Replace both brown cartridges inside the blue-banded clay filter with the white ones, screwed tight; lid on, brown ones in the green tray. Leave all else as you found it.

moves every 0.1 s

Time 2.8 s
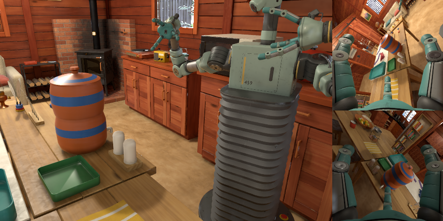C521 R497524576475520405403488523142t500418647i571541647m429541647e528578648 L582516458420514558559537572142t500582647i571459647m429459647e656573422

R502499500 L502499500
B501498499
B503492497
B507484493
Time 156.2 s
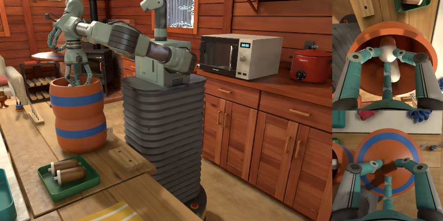C521 R362538581457584467480527594028t500479645i521513646m483511645e379524660 L411570513504600494436498423030t500521646i521488646m480488645e467519477

L501506499503578494500
L502506500503578494500
L502506500503578495500
L502506500504578495500
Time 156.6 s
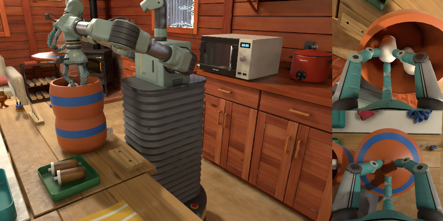C521 R362538581457584467481527594028t500479645i521513646m483511645e379524660 L411570513504600494400504495029t500520645i520487647m480486645e467516478

L502506499504578494500
L502506499503578494500
L503506499503578494500
L503506499503578494500
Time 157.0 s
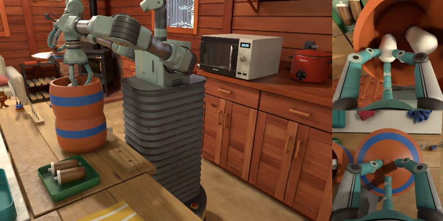C521 R362538582457584467481527594028t500479645i521513646m483511645e379524660 L411570513504600494429507570029t500519645i519486646m479487646e468512479

L503507499503578494500
L502507499503577494500
L502507499503577494500
L502507499503578494500e497501502
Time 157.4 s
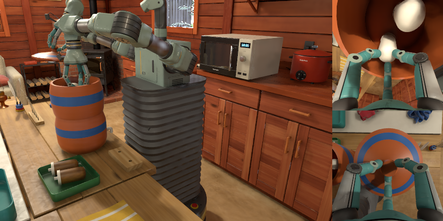C521 R362538582457584467480527594028t500479645i521513646m483511645e379524660 L411570514504600494494506600029t500520645i518486646m478488646e469510481

L502507499503578494500
L502507499503578494500
L502507498503578494500
L502507498503574494500
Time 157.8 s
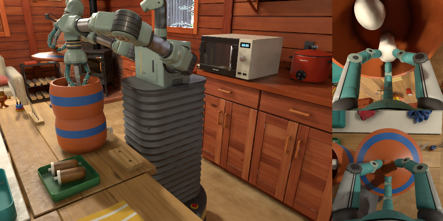C521 R362538582457584467480527594028t500479645i521513646m483511645e379524660 L411570514504600494576501565029t500521646i518487645m478490646e469509481

L502507498502555496500
L502507498501532497500
Rt501523488i458479466
hold
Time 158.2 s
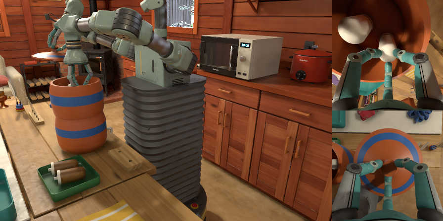C521 R362538582457584467480527594028t500479645i521513646m483511645e379524660 L411570514504600494597498523029t500521646i518488645m478490646e470508481

L502507499500502499500
Rt501523488
Rt501523488
Rt501523488 L502505499i496504499
Rt501523488 L502498499500498499500t500498499i498502500m504500499
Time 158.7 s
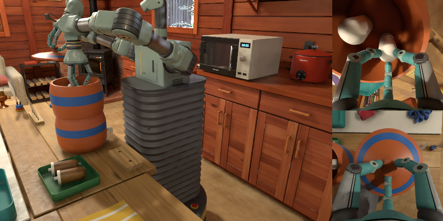C521 R362538581457584467480527594028t500479645i521513646m483511645e379524660 L411570514504600494598498521029t500521646i518488645m478490646e470508481

Rt501523488 L502490499499493499500t500503500i503500501m500498500
Rt501523488 L502489499498473501500t500507501i506498502m497496501
Rt501523488 L502489500497452503500i506497501
Rt501523488 L503493501497433504500
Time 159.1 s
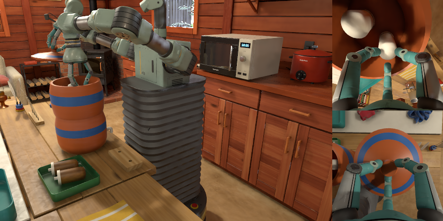C521 R361538581457584467481527594028t500479645i521513646m483511645e379524660 L411568513505600494591498542038t500527647i523487647m477487646e470506482

Rt501523488 L503496501496424505500i502499500
Rt501523488 L502498500496420505500
Rt501523488 L502499499496418505500e496510497
Rt501523488 L501499499496418506500
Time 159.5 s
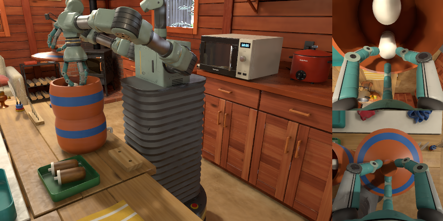C521 R362538581457584467480527594028t500479645i521513646m483511645e379524660 L411567513505600494541504591041t500528647i525486647m476486647e470507482

Rt501523488 L502499500496417506500
Rt501523488 L502499500496417506500
Rt501523488 L503499500496417505500
Rt501523488 L502499500496417505500
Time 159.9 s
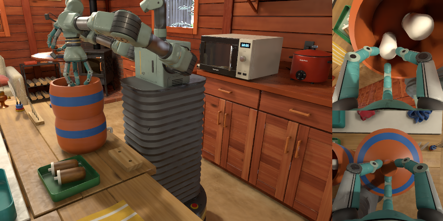C521 R361538581457584467481527594028t500479645i521513646m483511645e379524660 L411567513505600494445508583041t500528647i525486647m476486647e469510481

Rt501523488 L502499500496418505500
Rt501523488 L502499500496418506500
Rt501523487 L502499500496418506500
Rt501523487 L502499500496417506500e495514496
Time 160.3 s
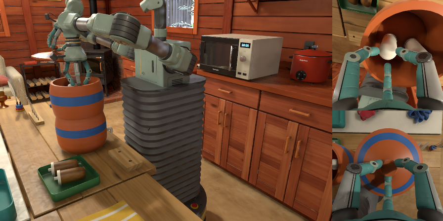C521 R361538581457584467480527594028t500479645i521513646m483511645e379524660 L411567513505600494401505510041t500528647i525486647m476486647e468512480

Rt501523488 L502499500496417505500
Rt501523488 L502499500496417505500
Rt501523488 L502499499496417505500
Rt501523487 L502499500496418505500
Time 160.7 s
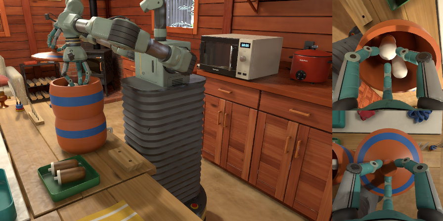C521 R361538581457584467480527594028t500479645i521513646m483511645e379524660 L411567513505600494422500437041t500528647i525486647m476486647e467516479

Rt501523487 L502499500496418505500
Rt501523487 L502499500496418506500
Rt501523488 L502499500496417506500e494517497
Rt501523488 L502499500496417506500
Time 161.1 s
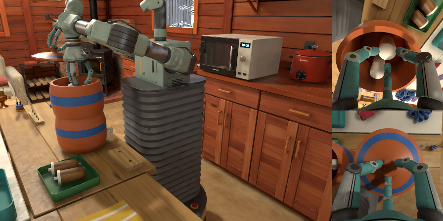C521 R361538581457584467481527594028t500479645i521513646m483511645e379524660 L411567513505600494511493401041t500528647i525486647m476486647e466519478

Rt501523487 L502499500497417505500
Rt501523487 L502499500496418505500
Rt501523487 L502499500496419505500
Rt501523488 L502499500496425505500
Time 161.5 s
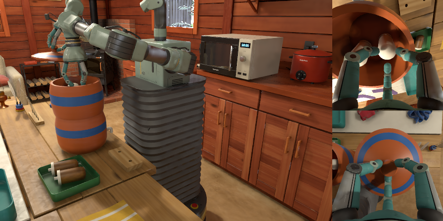C521 R361538581457584467480527594028t500479645i521513646m483511645e379524660 L411567513505600494578492437041t500528647i525486647m476486647e464524477

Rt501523488 L502499500497431505500
Rt501523487 L502499500498442504500e491521501
Rt501523487 L502499500499460502500
Rt501523487
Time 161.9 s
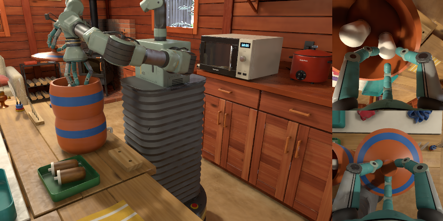C521 R361538581457584467481527594028t500479645i521513646m483511645e379524660 L411567513505600494600496505041t500528647i525486647m476486647e462530477

Rt501523487
Rt501523487
Rt501523487
Rt501523488i458480466
Rt501523488 L502502500t500494500i496502500m504503500
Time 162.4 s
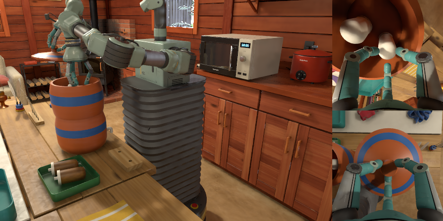C521 R361538581457584467480527594028t500479645i521513646m483511645e379524660 L411567513505600494598496517041t500528647i525486647m476486647e462531477

Rt501523487 L502510500
Rt501523487 L502516500500501501500i496503500m505503500
Rt501523487 L502514500500504500500t500497499i497501499m503501499
Rt501523487 L502508500500513500500t500499500i497501500m502501500
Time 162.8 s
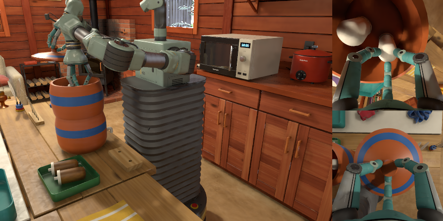C521 R361538581457584467481527594028t500479645i521513646m483511645e379524660 L411570513505600494598497517031t500523647i521488647m479489647e462533477

Rt501523487 L502507500501533498500t500499500i499500500m501500500e498503501
Rt501523487 L502507499502553496500t500495498i495504498m506503498
Rt501523487 L502507499503568495500t500494498i493505497m509504497
Rt501523487 L501507499504575495500
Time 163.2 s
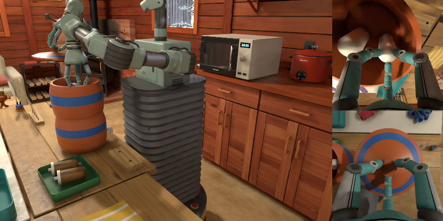C521 R362538582457584467480527594028t500479645i521513646m483511645e379524660 L411570513504600493596494473030t500522646i520488646m478489646e462532477

Rt501523487 L502507499504577494500m508503498
Rt501523487 L502507499504578494500
Rt501523487 L502507499504578494500
Rt501523488 L502507499504578494500
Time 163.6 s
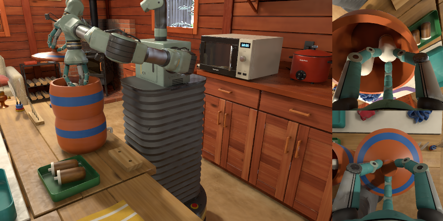C521 R362538582457584467480527594028t500479645i521513646m483511645e379524660 L411570514504600493545492411029t500522647i520489646m479490645e464526477

Rt501523488 L502507498504577494500
Rt501523487 L502507498504577494500i494503498e502493501
Rt501523487i458480465m539480465 L501507498504578494500e501494502
Rt501523487 L501507498503578494500e501494502
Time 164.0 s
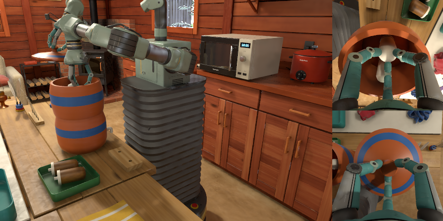C521 R362538582457584467480527594028t500479645i521513646m483511645e379524660 L411570514503600494475495403029t500521646i521489646m480489645e466522477

Rt501523488 L501507499503578494500
Rt501523488 L502507499503578494500
Rt501523487 L502507499503578494500
Rt501523487i458479465 L502507499503578494500
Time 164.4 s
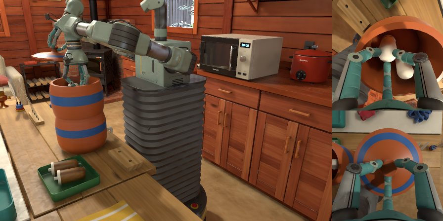C521 R362538581457584467480527594028t500479645i520513646m483511645e379524660 L411570513504600494407501463029t500520646i521488647m481487645e467518478

Rt501523487 L502507499503578494500
Rt501523487 L502507499503578494500
Rt501523487 L502507499503578494500
Rt501523487m540481465 L502507499503578494500
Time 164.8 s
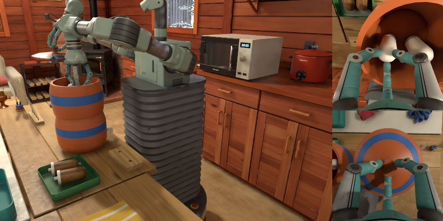C521 R362538582457584467480527594028t500479645i521513646m483511645e379524660 L411570513504600494410506543029t500519645i520486647m480487646e468514479

Rt501523487 L502508499503578494500
Rt501523488i458480466 L502508499503578494500e498500502
Rt501523488 L502508499503578494500m507505497
Rt501523487 L502508499503578494500
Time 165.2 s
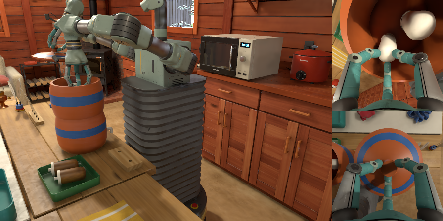C521 R362538582457584467480527594028t500479645i521513646m483511645e379524660 L411570514504600494472507596029t500519645i519486646m479487647e468512480

Rt501523487i458479465 L502507498503578494500
Rt501523487 L502507498503578494500
Rt501523488i458479466 L502507498503577494500
Rt501523488 L502508499504577494500
